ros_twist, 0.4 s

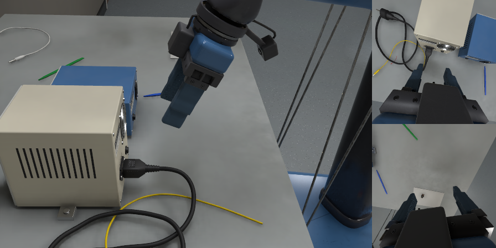R 486 -414 212, 0 0 -100, 0 -100 0, 94. L 610 146 152, 40 -16 -90, -34 -94 1, 54. Camera 793 568 449, -36 -73 -58, -91 42 3

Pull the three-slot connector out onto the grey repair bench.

right_twist: {linear: {x: 0.000, y: 0.000, z: 0.000}, angular: {x: 0.00, y: 0.00, z: 0.00}}
right_gripper: {position: 0.094}
left_twist: {linear: {x: 0.070, y: 0.035, z: -0.080}, angular: {x: -0.05, y: -0.15, z: -0.13}}
left_gripper: {position: 0.054}
